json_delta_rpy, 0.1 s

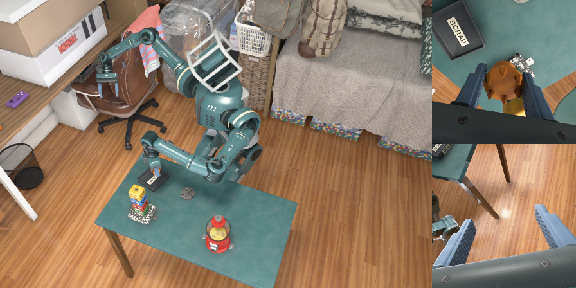R 419 -517 222, 37 59 -72, 84 -54 -1, 78. L 481 114 243, 0 1 -100, 33 94 1, 45. Base. Camera 852 1058 1553, -40 -52 -76, -80 60 0

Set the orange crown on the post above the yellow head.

{"left": {"position": {"x": 22.6, "y": 2.6, "z": 3.5}, "rotation": {"roll": 0.0, "pitch": 0.0, "yaw": 3.2}, "grip": 0.30}}
